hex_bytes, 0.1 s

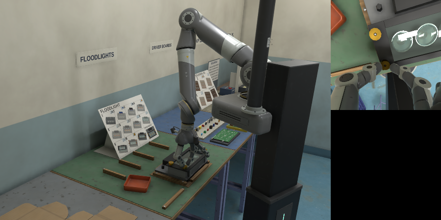R 125 717 1422, 0 100 0, 75 0 66, 16, tips 0 -21 176, 30 125 156, 0 19 178, -30 125 157. Base. Camera 830, 1 31 95, 100 -4 0

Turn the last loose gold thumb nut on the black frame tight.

8047F47FB7FB7F351AE43800800800800800800800800800800800800800800800
